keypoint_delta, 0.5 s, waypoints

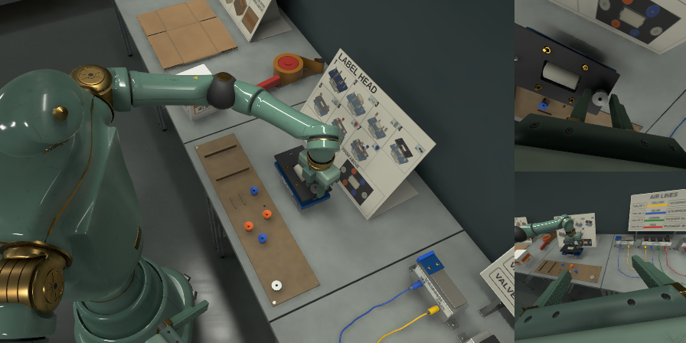R -51 738 211, 66 41 63, 71 -5 -71, 110. L 159 1041 691, 1 100 0, 61 -1 -79, 34. Base. Camera 2000, 0 81 58, 100 0 0

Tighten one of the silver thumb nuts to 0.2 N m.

R500500500 L500501500520500555480500446 B500500500
